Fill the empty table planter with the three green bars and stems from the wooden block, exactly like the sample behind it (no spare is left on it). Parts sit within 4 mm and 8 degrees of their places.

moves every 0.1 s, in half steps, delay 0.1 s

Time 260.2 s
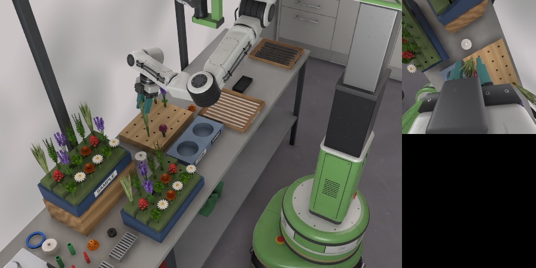C545 R424799586474594477433500575034e490733535

R572478420500504498500e601472447
R561478411500504498500e604466453
R548480406e602462459
R534480400500502500500
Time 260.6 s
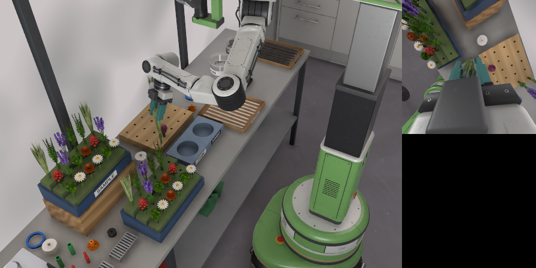C545 R439794569474594478435500576034e511727523

R524484401
R514500420500502498500
R506514447
R503514475
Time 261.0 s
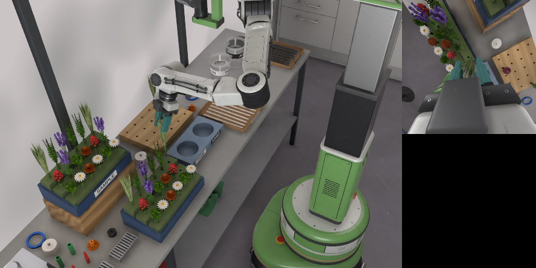C545 R444791550474594478436500577034e528721518

hold
R500500500
hold
hold
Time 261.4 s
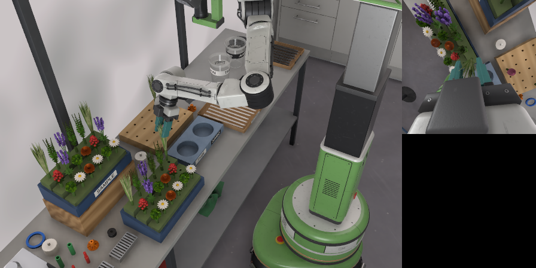C545 R444793547474594478437500577034e530721518

hold
hold
R500498502
hold
hold
R500500500
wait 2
R502502502
R504504504
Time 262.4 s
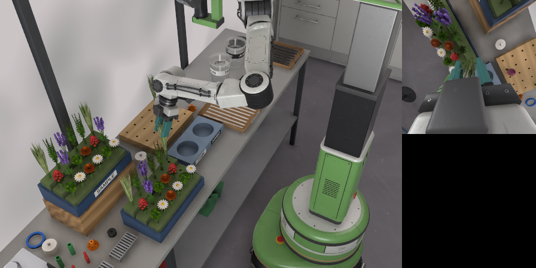C545 R444793547474594478436500577034e529721518

R507506505
R507506505
R505508506
R502510504
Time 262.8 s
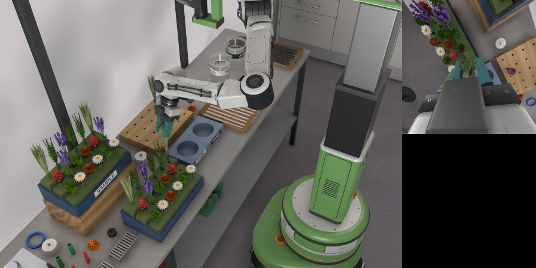C545 R445795548474594478437500577034e530722519

R502512502
R500512500
R500510498
R500510500
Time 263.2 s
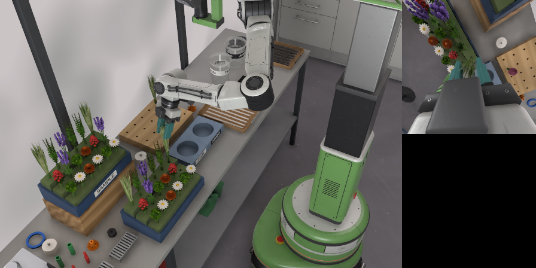C545 R446797548474594478436500577034e530724519

R500512500
R500512500e500502500
R500510500
R500510500
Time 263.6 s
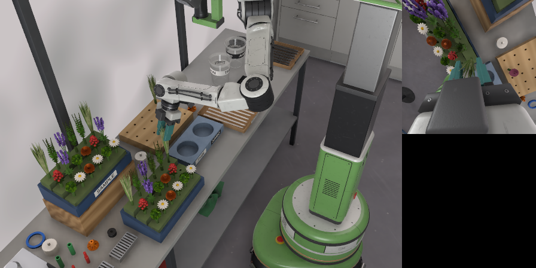C545 R446799548474594478436500577034e530725519

R500512500502500500500
R500512498
R498510496502500500500
R498510498
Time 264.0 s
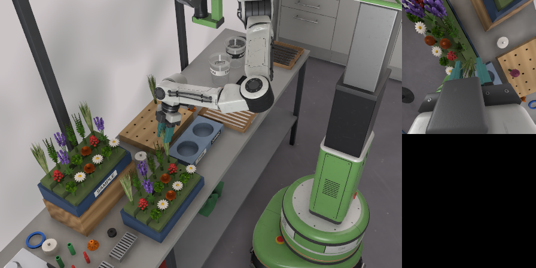C545 R445802548474594479436500577034e530726520

R498510498502500498500
R500510498
R500512498
R500512498502500500500
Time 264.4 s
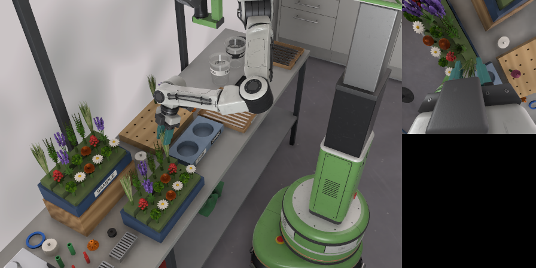C545 R445804547475595480437500577034e530727520

R500508500502500500513
R500504500
hold
hold
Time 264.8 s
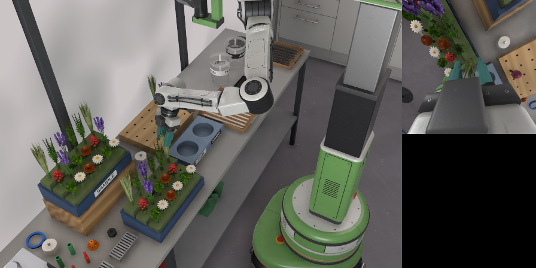C545 R445806547475595481436499577042e530729520

hold
hold
hold
hold
R500474500
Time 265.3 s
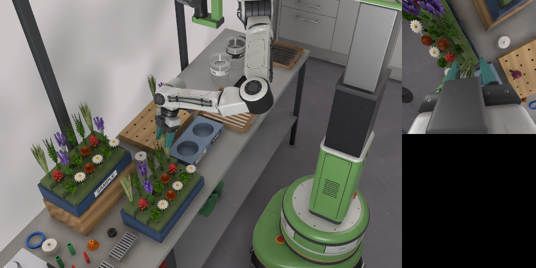C545 R445806547475595481436499577047e530729520

R500446500e497464490
R500420502
R499410508500502498505
R496426541500510500500
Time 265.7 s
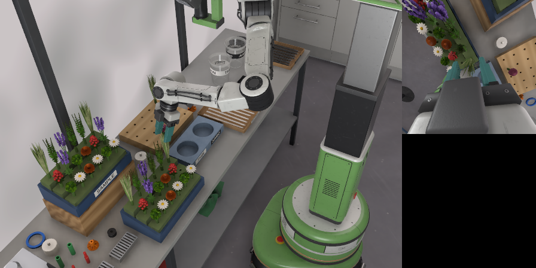C545 R445797547475595481437499577047e530723519

R492456575500520500500
R489486600500526500500e442494506
R487504608500528500500
R488516612500530500500
